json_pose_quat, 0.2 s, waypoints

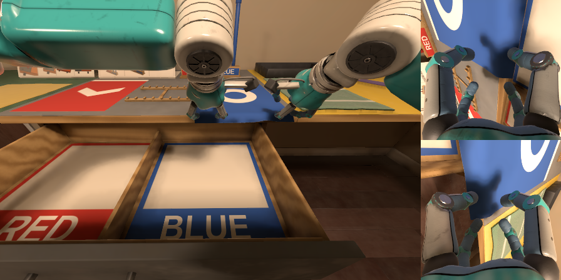R 526 -205 854, 72 1 -69, 51 -69 52, 45, tips 0 -32 122, 26 0 121, 0 26 121, -27 0 121. L 525 8 856, 73 1 -69, -48 -71 -52, 63, tips 0 39 123, 37 0 123, 0 -37 123, -39 0 123. Base. Head 0 36. Camera 165 0 1002, 81 0 -59, 0 -100 0
{"right": {"position": [0.526, -0.205, 0.854], "rotation": [0.151, 0.843, 0.367, 0.363], "gripper": 0.045, "thumb": [0.000, -0.032, 0.122], "index": [0.026, 0.000, 0.121], "middle": [0.000, 0.026, 0.121], "ring": [-0.027, 0.000, 0.121]}, "left": {"position": [0.525, 0.008, 0.856], "rotation": [0.154, -0.849, 0.351, -0.364], "gripper": 0.063, "thumb": [0.000, 0.039, 0.123], "index": [0.037, 0.000, 0.123], "middle": [0.000, -0.037, 0.123], "ring": [-0.039, 0.000, 0.123]}, "base": [0.000, 0.000, 0.000], "head": [0.000, 0.629]}

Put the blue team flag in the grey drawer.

{"right": {"position": [0.520, -0.205, 0.828], "rotation": [0.163, 0.830, 0.361, 0.391], "gripper": 0.063, "thumb": [0.000, -0.038, 0.123], "index": [0.038, 0.000, 0.123], "middle": [0.000, 0.038, 0.123], "ring": [-0.037, 0.000, 0.123]}, "left": {"position": [0.517, 0.007, 0.829], "rotation": [0.164, -0.838, 0.346, -0.389], "gripper": 0.062, "thumb": [0.000, 0.038, 0.123], "index": [0.038, 0.000, 0.123], "middle": [0.000, -0.038, 0.123], "ring": [-0.038, 0.000, 0.123]}}
